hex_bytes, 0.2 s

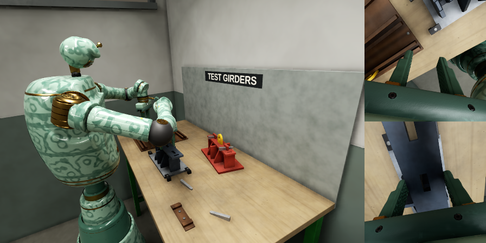R -111 432 894, 0 100 -1, -90 -1 -44, 58. L -253 365 1130, 1 100 0, -35 0 -94, 40. Base. Camera 1440, -2 32 95, 100 8 0

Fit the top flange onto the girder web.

5CF7718028008008009156306A48CC8028039A0A33800800800
